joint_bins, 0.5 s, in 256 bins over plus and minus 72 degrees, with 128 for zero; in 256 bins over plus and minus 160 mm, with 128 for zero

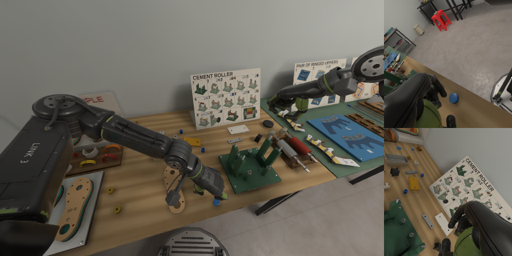R joints 84 70 -58 105 98 -80 -5, 459 -301 250, -1 -1 -100, 76 65 -1, 10, tips 17 29 106, 17 65 108, 7 44 74, -10 40 66, -21 39 60. L joints 94 21 -111 123 84 -35 -2, 263 -57 44, -1 1 -100, 24 97 0, 22, tips 17 -21 106, 17 -73 108, 6 -43 74, -10 -40 66, -21 -39 60. Torso joints 363. Base. Head 1 44. Camera 104 -1 535, 72 1 -70, 2 -100 0

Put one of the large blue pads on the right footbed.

127 128 128 129 128 129 128 28 128 128 128 128 128 128 128 128 128 128 128 128 128 128 128 124 117 130 118 130 127 125 57 128 128 128 128 128 128 128 128 128 128 128 128 128 128 128 131 128 128 128 128 128
